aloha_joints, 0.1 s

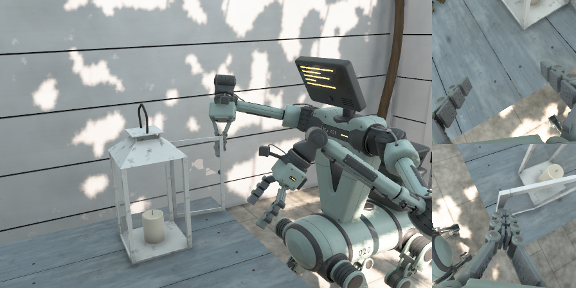R joints 103 33 -72 95 -83 79 11, 595 -1 959, 33 47 -82, 81 -58 0, 0. L joints 66 57 -37 104 -107 88 15, 640 292 884, 58 -21 -79, -34 -94 0, 116. Torso joints 192. Camera 1077 1033 1340, -40 -87 -30, -91 42 -3
[1.156, 1.000, -0.637, 1.811, -1.871, 1.540, 0.262, 1.00, 1.790, 0.584, -1.263, 1.665, -1.449, 1.377, 0.199, 0.00, 0.192]

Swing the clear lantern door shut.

[1.155, 1.001, -0.637, 1.811, -1.870, 1.539, 0.261, 1.00, 1.826, 0.448, -1.310, 1.606, -1.538, 1.360, 0.384, 0.00, 0.192]
